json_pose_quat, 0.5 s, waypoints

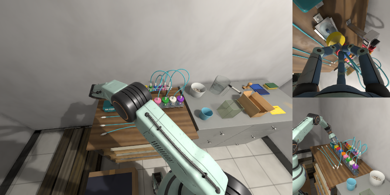R 556 318 928, 35 -48 -81, 44 -67 59, 7, tips 0 -14 147, 8 6 144, -10 6 144. Base. Head -6 50. Camera 45 201 1552, 64 -7 -76, -11 -99 0
{"arm": {"position": [0.556, 0.318, 0.928], "rotation": [0.295, 0.909, 0.276, 0.102], "gripper": 0.007, "thumb": [0.000, -0.014, 0.147], "index": [0.008, 0.006, 0.144], "middle": [-0.010, 0.006, 0.144]}, "base": [0.000, 0.000, 0.000], "head": [-0.105, 0.872]}

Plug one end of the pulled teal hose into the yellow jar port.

{"arm": {"position": [0.554, 0.320, 0.912], "rotation": [0.293, 0.910, 0.277, 0.099], "gripper": 0.000, "index": [-0.005, 0.000, 0.137], "middle": [0.004, 0.000, 0.137]}}
